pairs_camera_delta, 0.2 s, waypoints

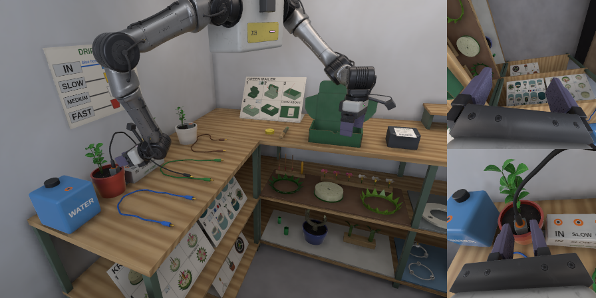R -379 38 949, -88 28 38, 25 -42 88, 30. L 455 -75 890, 6 91 41, -70 34 -63, 94. Camera 551, -6 -91 -41

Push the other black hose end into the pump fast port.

R: position x=+40 y=-7 z=+4 rotation rx=-4.8 ry=+10.4 rz=-14.4 | L: position x=+0 y=+0 z=+0
